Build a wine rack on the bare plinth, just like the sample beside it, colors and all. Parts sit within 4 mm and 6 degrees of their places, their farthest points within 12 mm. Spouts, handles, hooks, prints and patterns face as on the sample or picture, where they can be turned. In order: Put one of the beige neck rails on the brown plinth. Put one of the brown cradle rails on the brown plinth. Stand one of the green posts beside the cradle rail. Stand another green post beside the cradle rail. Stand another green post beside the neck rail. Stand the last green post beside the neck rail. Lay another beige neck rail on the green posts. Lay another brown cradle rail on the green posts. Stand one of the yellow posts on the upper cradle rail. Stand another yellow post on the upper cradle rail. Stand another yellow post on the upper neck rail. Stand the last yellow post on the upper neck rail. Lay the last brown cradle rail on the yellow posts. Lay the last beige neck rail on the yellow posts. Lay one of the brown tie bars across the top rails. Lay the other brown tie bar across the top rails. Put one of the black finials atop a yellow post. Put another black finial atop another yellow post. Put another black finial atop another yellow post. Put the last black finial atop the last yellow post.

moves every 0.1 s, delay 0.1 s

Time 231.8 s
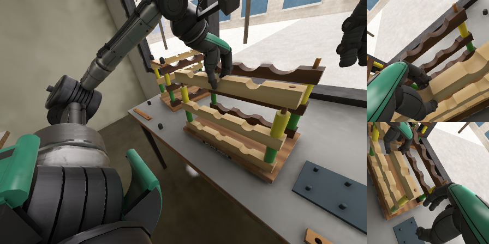C537 R552521288500600500521500598041t514519625i524575625m506574625r490540566l479539560e587489190 L522541343499600500425499434022t515472624i524436625m505435625r490457556l478459551e425527329 E550528

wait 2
L501500499
L501501499t504465485
L501501499500500501500
hold
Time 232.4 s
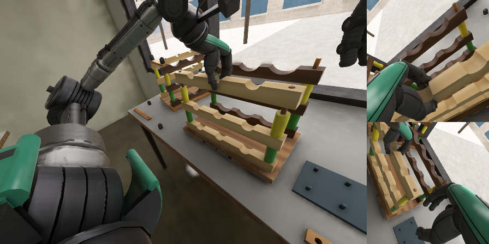C537 R552521288501600500521500598041t514519625i524575625m506574625r490540566l479539560e587489190 L522541344499600500425499434022t514472624i524436625m505435625r490457556l478459551e425527329 E550528

hold
L501500499500500500500t503473490i498514495m500512495
Lt501491498i499505499m500504499
Lt500501500i500499500m500499500
Lt500501500i500499500m500499500
Lt500501500i500498500m500498500
